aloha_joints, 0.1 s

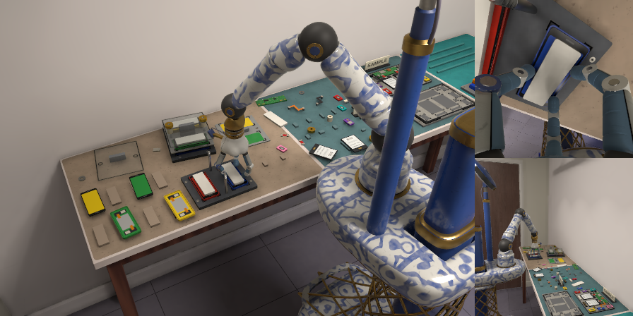R joints -43 35 -3 107 4 37 134, 409 296 37, 2 2 -100, -12 -99 -2, 54, tips 0 -37 147, 29 17 147, -30 17 147. Torso joints 551. Base. Camera -569 886 1046, 65 -40 -64, -55 -83 -4
[-0.745, 0.602, -0.057, 1.864, 0.062, 0.653, 2.346, 0.38, 0.000, -0.037, 0.147, 0.029, 0.017, 0.147, -0.030, 0.017, 0.147, 0.551, 0.000, 0.000, 0.000]

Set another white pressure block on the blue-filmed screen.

[-0.745, 0.602, -0.057, 1.864, 0.062, 0.652, 2.346, 0.42, 0.000, -0.037, 0.146, 0.032, 0.018, 0.147, -0.035, 0.020, 0.146, 0.551, 0.000, 0.000, 0.000]
